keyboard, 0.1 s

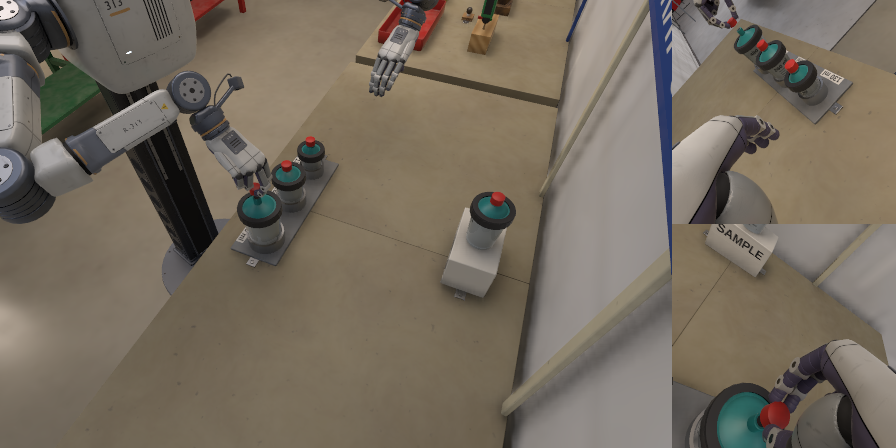R -177 634 613, 0 100 -1, 84 0 -55, 17, tips 15 30 124, 24 62 125, 6 62 125, -10 43 56, -22 42 51. L 138 638 1017, 0 100 0, 62 0 78, 96, tips 15 20 118, 21 -114 120, 4 -115 121, -12 -115 117, -28 -112 97. Base. Camera 1731, 0 78 63, 100 1 0

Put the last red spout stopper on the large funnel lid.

R> f2 x15 L> x1
